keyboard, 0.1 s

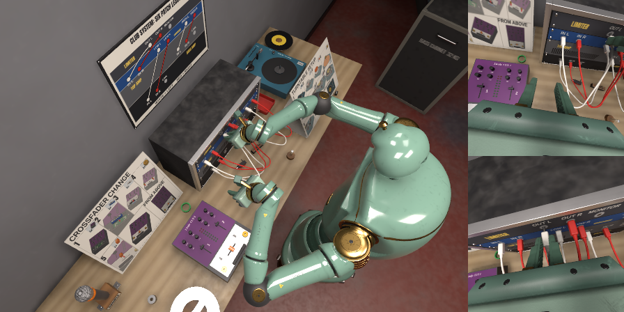R -23 1039 630, -57 74 36, 54 1 84, 13. L 2 1028 396, -52 75 40, 62 1 78, 36. Base. Camera 1298, 0 89 46, 100 0 0

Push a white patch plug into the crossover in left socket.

R> a4 f1 w3 x13
